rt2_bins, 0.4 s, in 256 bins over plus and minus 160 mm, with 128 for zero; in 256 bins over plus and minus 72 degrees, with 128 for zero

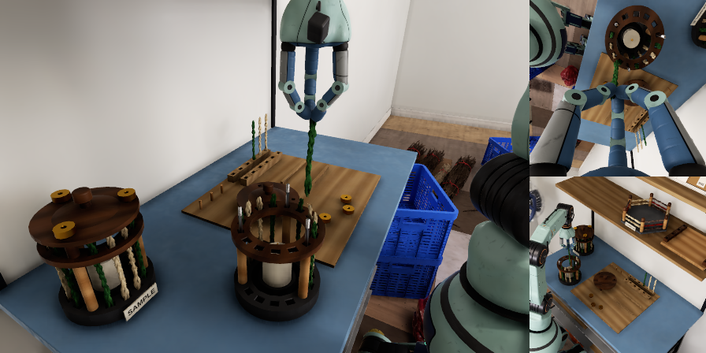R 275 129 1126, 0 -2 -100, 100 -10 0, 2, tips 0 -10 147, 4 3 145, -10 6 147. Base. Camera 103 558 1258, 44 -77 -47, -87 -50 0

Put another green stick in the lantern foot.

0 117 186 109 128 128 119 255 128 128 128 128 128 128 128 128 128 128 128 128
